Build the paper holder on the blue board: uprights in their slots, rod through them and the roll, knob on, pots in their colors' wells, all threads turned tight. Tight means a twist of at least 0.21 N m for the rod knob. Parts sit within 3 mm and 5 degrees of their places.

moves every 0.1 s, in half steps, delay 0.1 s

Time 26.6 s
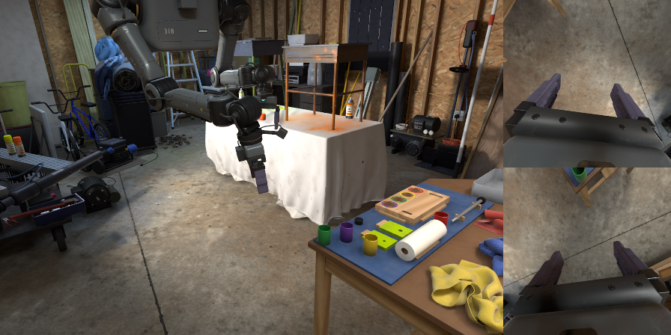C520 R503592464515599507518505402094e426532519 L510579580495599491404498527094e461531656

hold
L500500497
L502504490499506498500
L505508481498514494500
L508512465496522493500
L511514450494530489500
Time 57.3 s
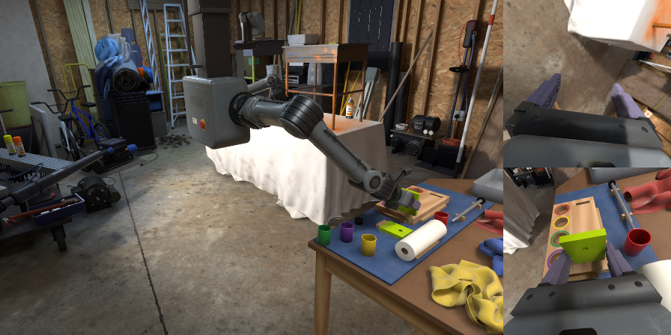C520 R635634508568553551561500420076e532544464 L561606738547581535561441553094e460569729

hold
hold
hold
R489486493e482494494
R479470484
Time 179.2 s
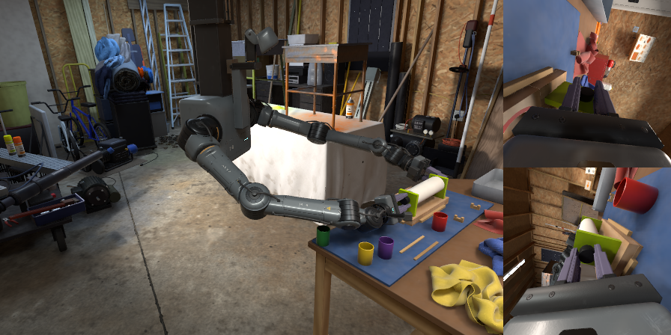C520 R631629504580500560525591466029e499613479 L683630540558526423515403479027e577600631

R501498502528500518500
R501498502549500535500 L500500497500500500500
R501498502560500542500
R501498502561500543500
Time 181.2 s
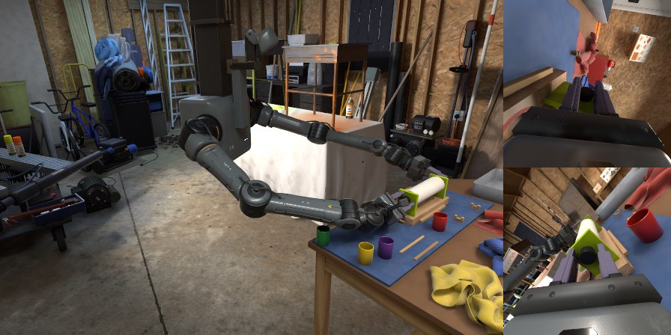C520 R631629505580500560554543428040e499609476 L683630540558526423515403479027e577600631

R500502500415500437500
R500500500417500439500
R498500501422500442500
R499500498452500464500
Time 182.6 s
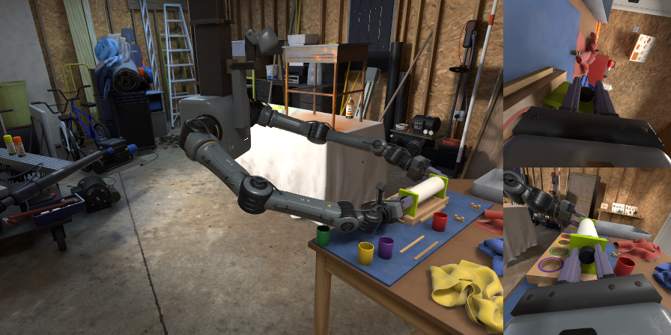C520 R631629504580500560559482421029e499606474 L683630540558526423515403479027e577600631

R499500498585500563500
R498500501585500563500
R498500501585502563500e501526517
R499500498583500561500
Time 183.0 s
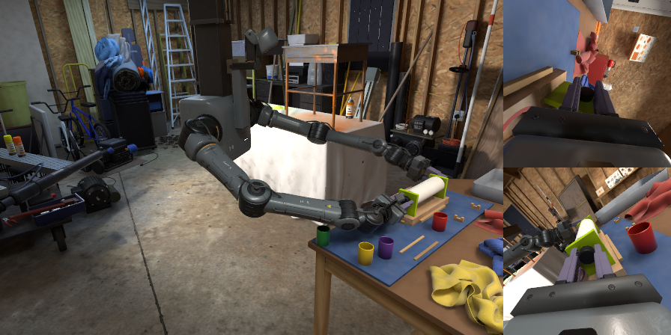C520 R631629504580500560548559435029e499611477 L683630540558526423515403479027e577600631

R499500498583500561500
R499500498585500563500
R499498498585500563500
R500498500583500561500
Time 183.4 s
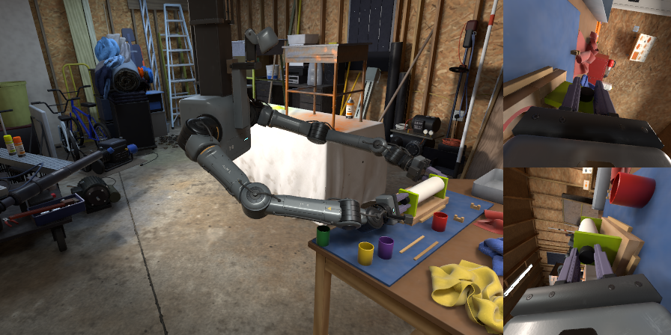C520 R631629504580500560508599490029e501614481 L683630540558526423515403479027e577600631

R500498500577500556500
R499498498548500536500
hold
hold
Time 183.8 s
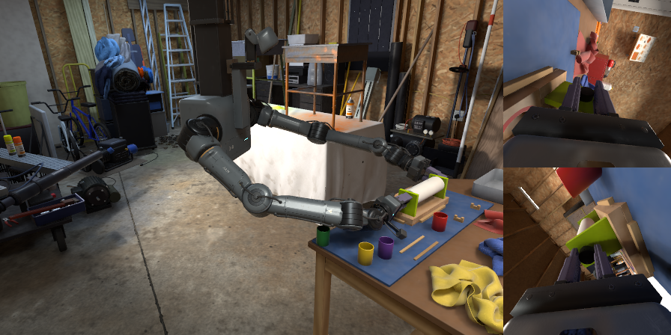C520 R631629504580500560474591534029e502615483 L683630540558526423516403479027e577600631

hold
R499500498499500498511
R499500498492500494500
R499498498462500472500
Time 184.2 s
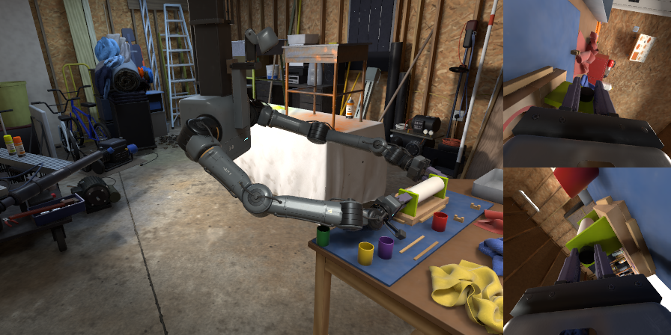C520 R631629505580500560475591533029e502615483 L683630540558526423515403479027e577600631

R500498497430500449500
R500500500417500439500
R500500500415500437500
R500500500415500437500
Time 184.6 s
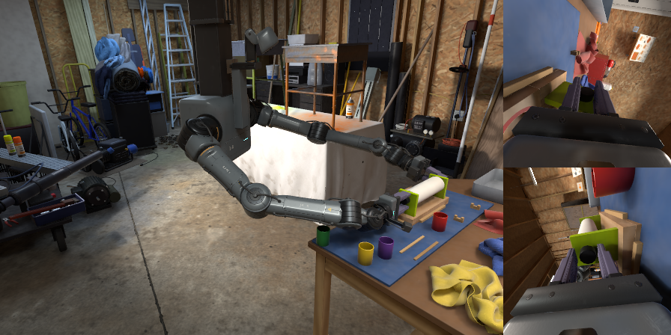C520 R631629504580500560513598483040e500613479 L683630540558526423515403479027e577600631

R500502500415500437500
R500500500415500437500
R500500500415500437500
R500500500417500439500
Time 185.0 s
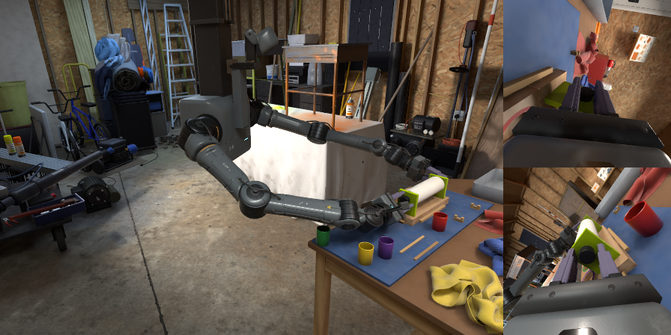C520 R631629504580500560551551431040e499609475 L683630540558526423515403479027e577600631

R500502500417500439500
R500500500415500437500
R500500500422500442500
R500500500451500465500
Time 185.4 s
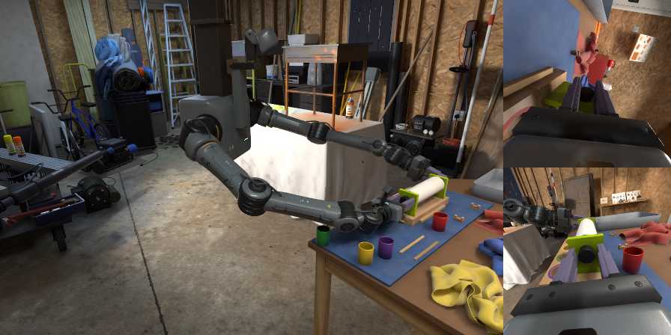C520 R631629504580500560558474423040e499605473 L683630540558526423515403479027e577600631

hold
hold
R499500498
R499500498500500500461
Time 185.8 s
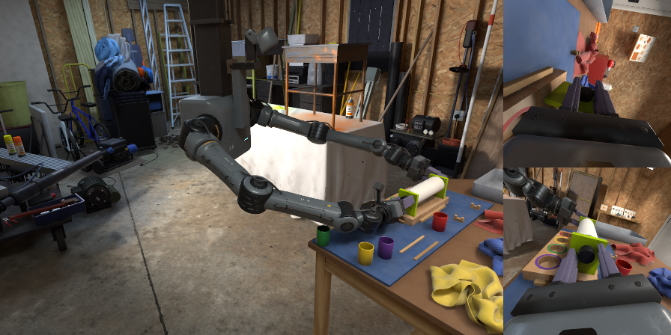C520 R631629504580500560554458427040e499605473 L683630540558526423515403479027e577600631

R500500500501500502500
hold
hold
R500500500508500504500
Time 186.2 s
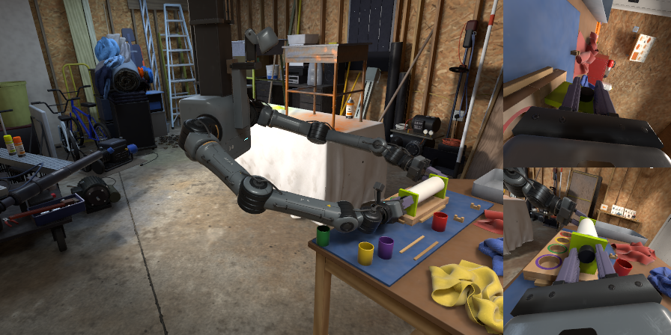C520 R631629504580501560554458427029e499605473 L683630540558526423515403479027e577600631

R502500499537500526500
R500498500569500550500
R500500500582500559500
R501500502585500563500
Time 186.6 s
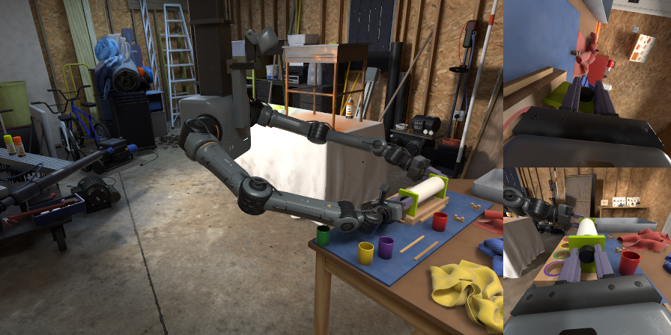C520 R631629504580500560560502420029e499607474 L683630540558526423515403479027e577600631

R500498500585502563500
R500498500583502561500
R502498499583502561500
R502498499583502561500e508522522
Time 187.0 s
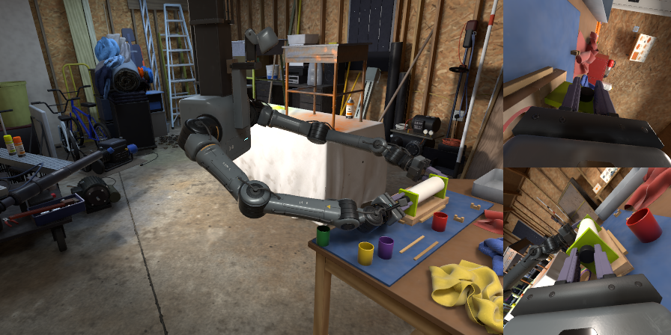C520 R631629504580500560540574446029e499611477 L683630540558526423515403479027e577600631

R502498499585502563500
R500500500585502563500
R502500499583502561500
R502500499578500558500
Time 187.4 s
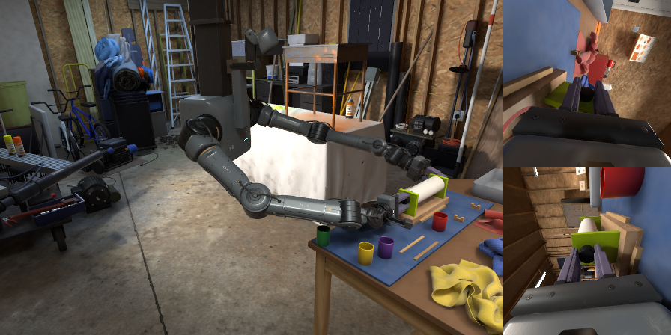C520 R631629504580500560496600505029e501615482 L683630540558526423516403479027e577600631

R500498500548500536500
R500498500
R500500500501500502500
hold
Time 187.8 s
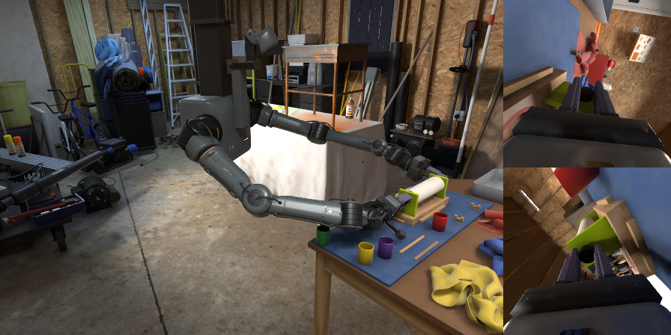C520 R631629504580500560475591534029e502615484 L683630540558526423516403479027e577600631

R500500500500500500511
hold
R502498499493500495500
R502498499462500472500
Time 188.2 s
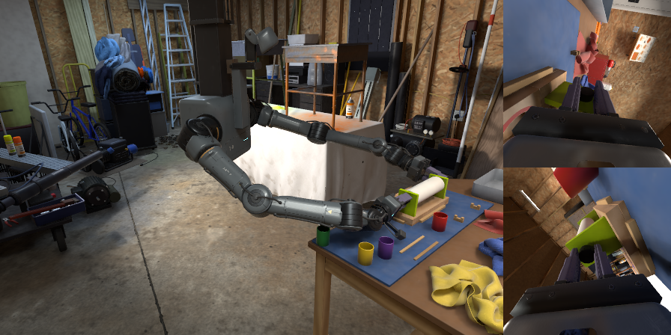C520 R631629504580500560476592532029e502615484 L683630540558526423515403479027e577600631

R502498499430500449500
R499502498418500441500
R498500501415500437500
R500500500415500437500
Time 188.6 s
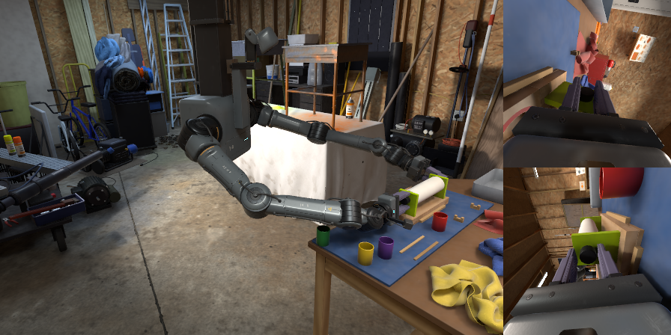C520 R631629504580500560519595475040e500613479 L683630540558526423515403479027e577600631

R500502500415500437500
R500500500417500439500
R499500498417500439500
R499500498415500437500
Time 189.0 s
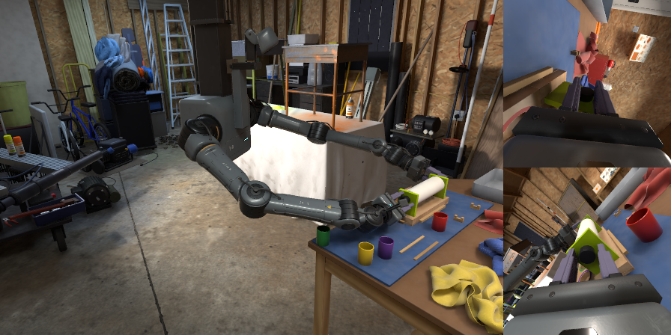C520 R631629504580500560554543428040e499609476 L683630540558526423515403479027e577600631

R500502500415500437500
R500500500415500437500
R500500500422500442500
R500500500451500465500
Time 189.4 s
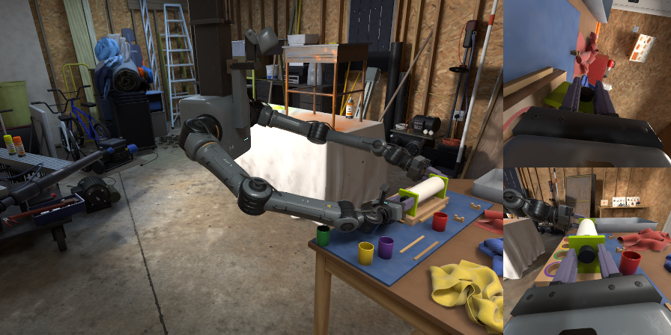C520 R631629504580500560556465425040e499605473 L683630540558526423515403479027e577600631

hold
hold
hold
R500500500503500500461
hold
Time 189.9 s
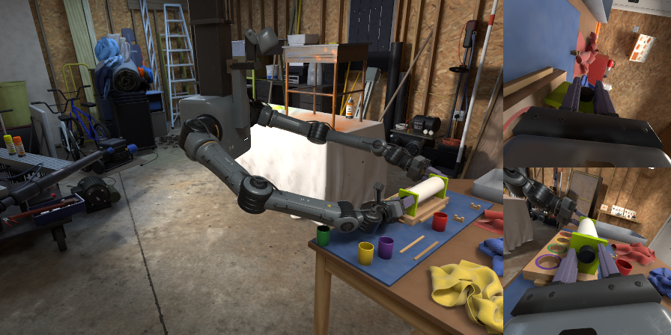C520 R631629504580500560554458427040e499605473 L683630540558526423515403479027e577600631

R500500500501500502500
R502500499507500505500
R502500499537500526500
R500500500569500550500
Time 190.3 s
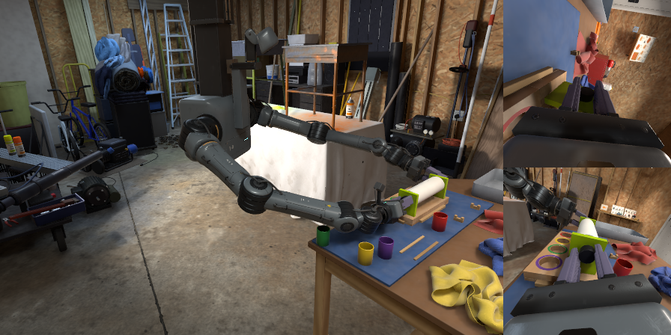C520 R631629504580500560556465425029e499606474 L683630540558526423515403479027e577600631

R500500500582500559500
R500500500585500563500
R500500500585502563500
R500500500585502563500
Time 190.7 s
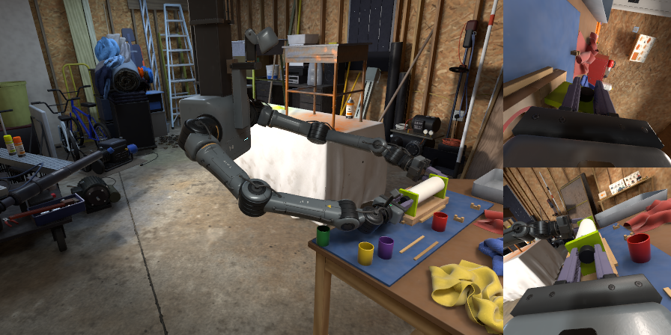C520 R631629504580500560555541427029e499610476 L683630540558526423515403479027e577600631

R500498500583500561500
R500498500583500561500
R500498500585502563500
R500498500585502563500
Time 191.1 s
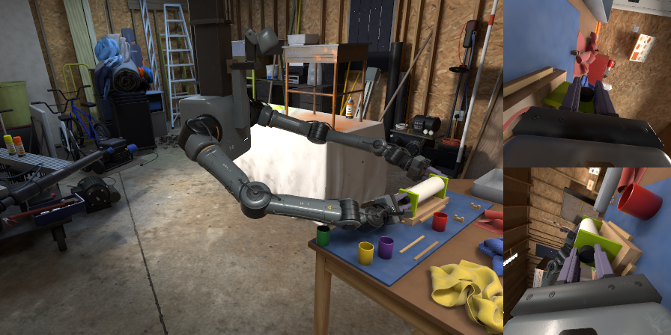C520 R631629504580500560520594473029e500613479 L683630540558526423515403479027e577600631

R502498499583500561500
R502500499578500558500e515510524
R500498500548500536500
R500498500514500511500
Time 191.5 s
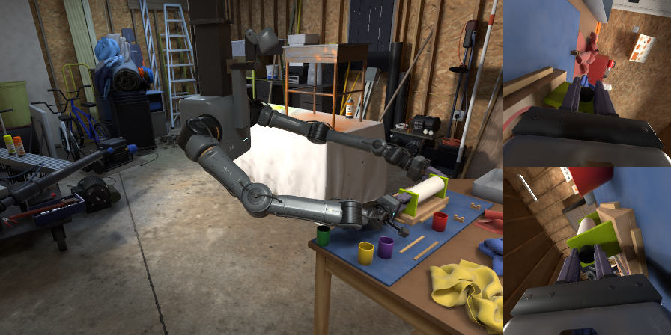C520 R631629505580500560476592531029e502615483 L683630540558526423516403479027e577600631

R499500498501500502500
hold
R500500500500500500510
hold
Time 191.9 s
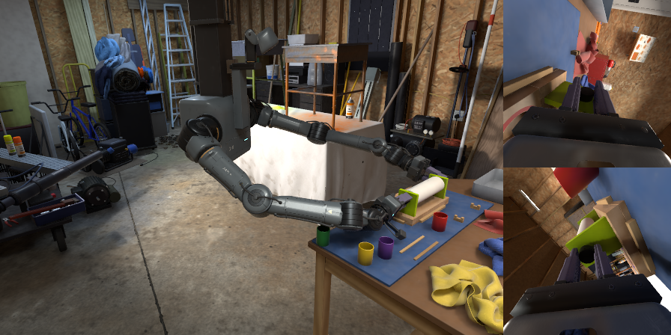C520 R631629505580500560475591534029e502616484 L683630540558526423516403479027e577600631

R500498500493500495500
R502498499462500472500
R500498497430500449500
R499500498418500441500
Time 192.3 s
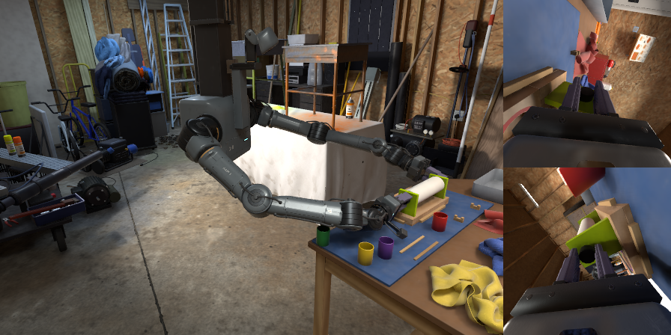C520 R631629504580500560489598515039e501614481 L683630540558526423515403479027e577600631

R498502501415500437500
R500502500415500437500
R500502500417500439500
R500500500415500437500
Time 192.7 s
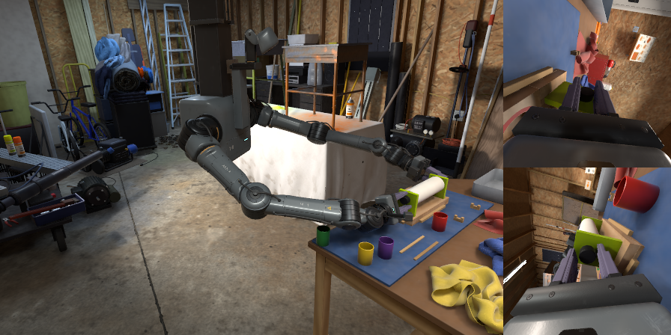C520 R631629504580500560535581453039e499612477 L683630540558526423515403479027e577600631

R499500498415500437500
R500498500417500439500
R500502500417500439500
R500500500415500437500
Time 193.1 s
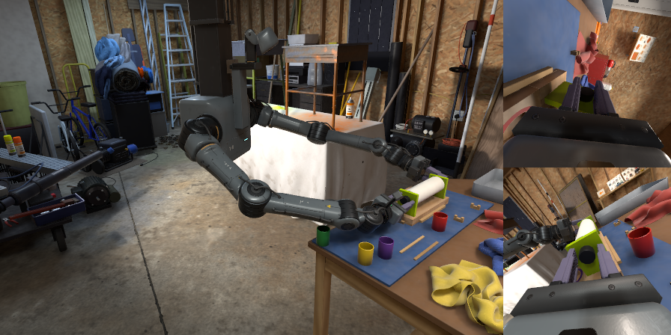C520 R631629504580500560559514421039e499607474 L683630540558526423515403479027e577600631

R500500500422500442500
R500500500452500464500
hold
R500500500497500500500
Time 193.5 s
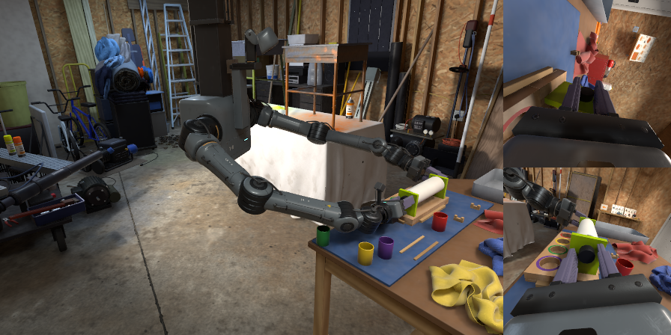C520 R631629505580500560554458427039e499605473 L683630540558526423515403479027e577600631

hold
hold
R500502500501500502461
hold
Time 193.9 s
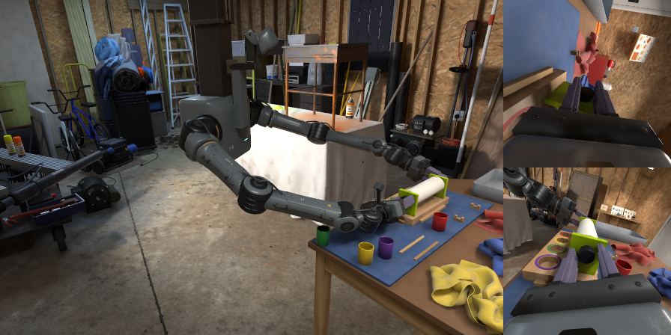C520 R631629505580500560554457428039e499605473 L683630540558526423515403479027e577600631

R500500500503500500500
R500498500509500505500
R500500500537500526500
R500500500567500551500
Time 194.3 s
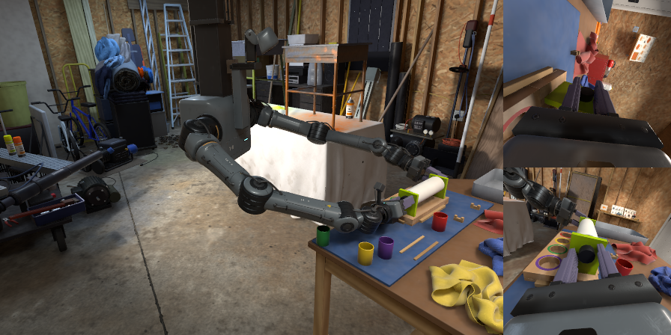C520 R631629505580500560556466425029e499606473 L683630540558526423515403479027e577600631

R500500500582500559500
R500500500583500561500
R500500500585500563500
R500500500585502563500
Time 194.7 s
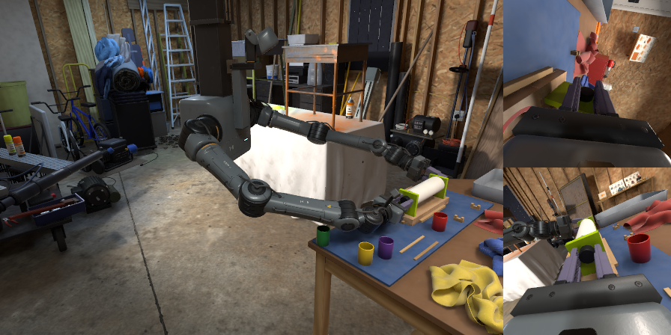C520 R631629504580500560555541427029e499610476 L683630540558526423515403479027e577600631

R500500500585500563500
R500498500585500563500
R500498500583502561500
R500498500583502561500e510518525
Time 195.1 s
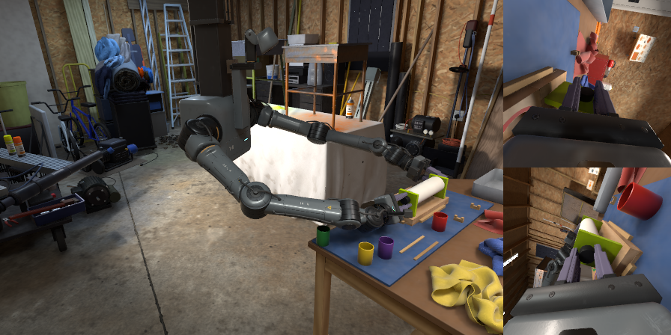C520 R631629505580500560520594474029e500613479 L683630540558526423516403479027e577600631

R502498499585500563500
R502500499578500558500
R500500500546500534500
R500498500514500511500
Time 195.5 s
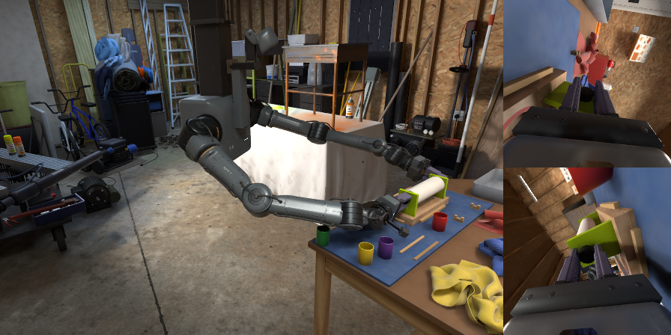C520 R631629505580500560476592531029e502615484 L683630540558526423516403479027e577600631

hold
R500498500500500500500
R500498500500500500510
hold
R500500500493500495500
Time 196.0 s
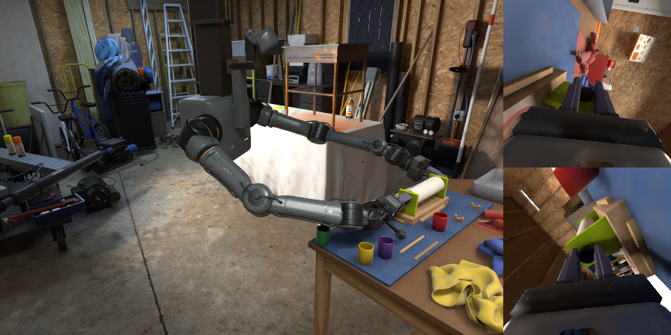C520 R631629505580500560474591534029e502615484 L683630540558526423516403479027e577600631

R502500499462500472500
R500500497430500449500
R499500498418500441500
R498500501417500439500
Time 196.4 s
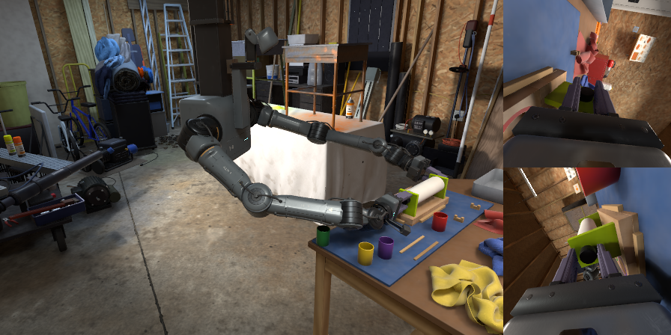C520 R631629504580500560501600499039e501614481 L683630540558526423515403479027e577600631

R500502500415500437500
R500502500415500437500
R500500500415500437500
R499500498415500437500
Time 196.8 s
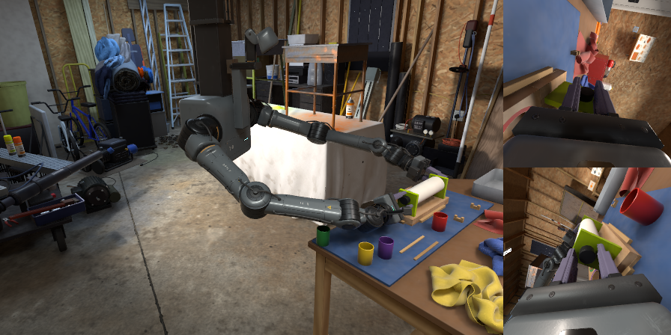C520 R631629505580500560544568441039e499611477 L683630540558526423515403479027e577600631

R499500498417500439500
R500500500417500439500
R500500500415500437500
R500500500422500442500
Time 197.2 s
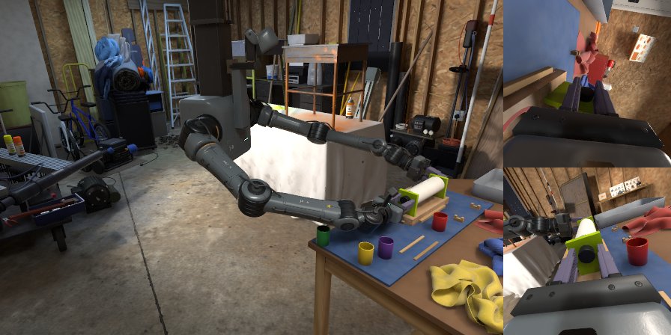C520 R631629505580500560560493420039e499606474 L683630540558526423515403479027e577600631

R500500500451500465500
hold
hold
hold
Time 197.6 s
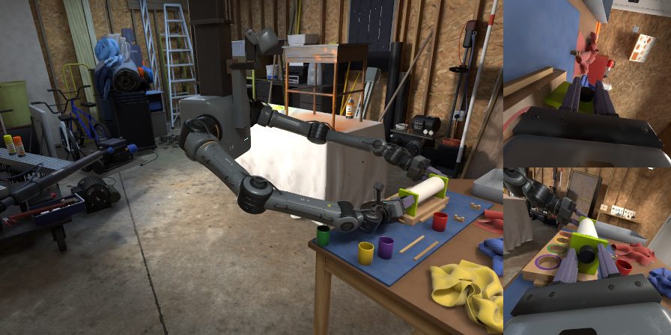C520 R631629505580500560554457427039e499605473 L683630540558526423515403479027e577600631

R502500499501500502461
hold
R500500500503500500500
R500500500509500505500
R500500500537500526500
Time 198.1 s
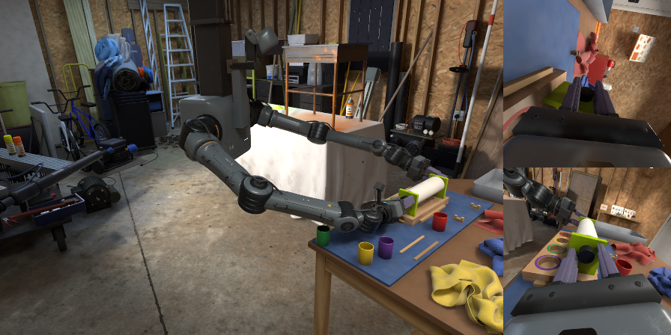C520 R631629505580500560555460427031e499605473 L683630540558526423515403479027e577600631

R500498500569500550500
R500498500582500559500
R500498500583500561500
R500498500585500563500
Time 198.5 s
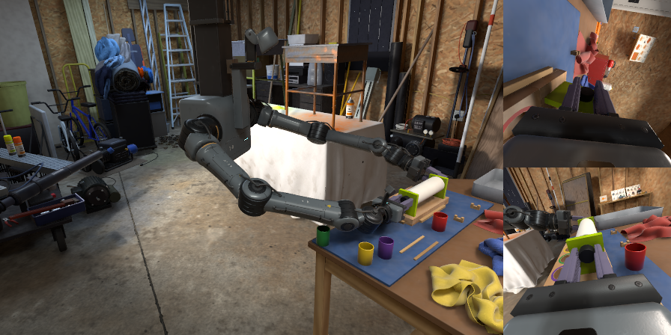C520 R631629505580500560558522422029e499609475 L683630540558526423516403479027e577600631

R500498500586500561500
R500498500585502560500
R500498500583502561500
R502498499583500561500
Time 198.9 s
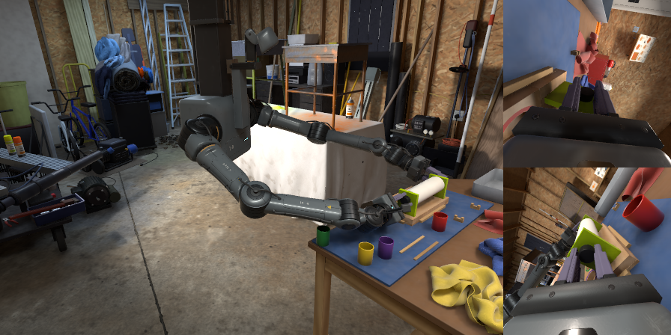C520 R631629505580500560531586459029e500612478 L683630540558526423516403479027e577600631

R502498499583502561500
R502498499585502563500
R502500499580502556500
R500500500549502535500
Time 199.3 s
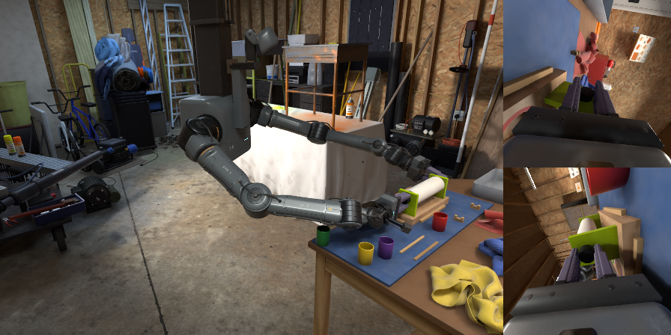C520 R631629505580500560484597521029e502615483 L683630540558526423516403479027e577600631

hold
R502498499501500502500
hold
hold
